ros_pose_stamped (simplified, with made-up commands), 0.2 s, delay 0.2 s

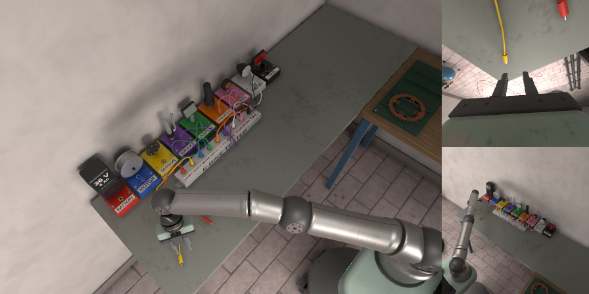R 569 458 95, -34 20 -92, -50 -87 -1, 32. Camera 277 479 1117, 39 -32 -86, -72 -69 -7
pose: {position: {x: 0.5690, y: 0.4583, z: 0.0947}, orientation: {x: -0.946, y: 0.251, z: 0.197, w: 0.056}}
gripper: {position: 0.0320}

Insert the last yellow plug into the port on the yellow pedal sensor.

pose: {position: {x: 0.5754, y: 0.4834, z: 0.0495}, orientation: {x: -0.879, y: 0.367, z: 0.280, w: 0.119}}
